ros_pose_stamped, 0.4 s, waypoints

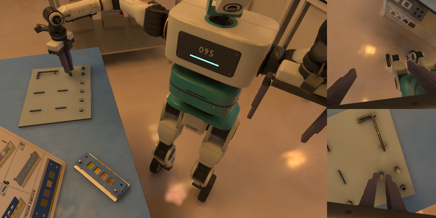R 201 -630 51, 0 0 -100, -97 -25 0, 20. L 263 264 315, 0 0 -100, 0 -100 0, 128. Base. Camera 737 162 745, -61 -30 -74, -51 86 7
right_pose: {position: {x: 0.2006, y: -0.6296, z: 0.0510}, orientation: {x: -0.792, y: 0.611, z: 0.000, w: 0.002}}
right_gripper: {position: 0.0197}
left_pose: {position: {x: 0.2628, y: 0.2642, z: 0.3151}, orientation: {x: 1.000, y: 0.000, z: 0.000, w: 0.000}}
left_gripper: {position: 0.1280}
base: {forward: 0.0000, left: 0.0000, turn_left: 0.000}

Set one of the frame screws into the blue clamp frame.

right_pose: {position: {x: 0.2007, y: -0.6297, z: 0.0434}, orientation: {x: -0.792, y: 0.611, z: -0.001, w: 0.002}}
base: {forward: -0.0001, left: 0.0000, turn_left: 0.000}
